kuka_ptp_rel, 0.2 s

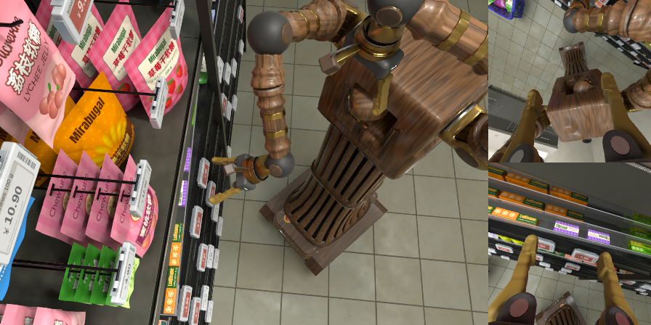R joints 127 -2 36 103 -101 -70 141, 544 -144 1213, 59 -52 -62, -66 -75 0, 100. L joints 162 6 69 72 -20 -106 62, 299 7 1599, 0 0 -100, 0 -100 0, 100. Torso joints 628. Camera 715 194 2208, -24 -31 -92, -77 64 -1

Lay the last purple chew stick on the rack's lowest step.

END
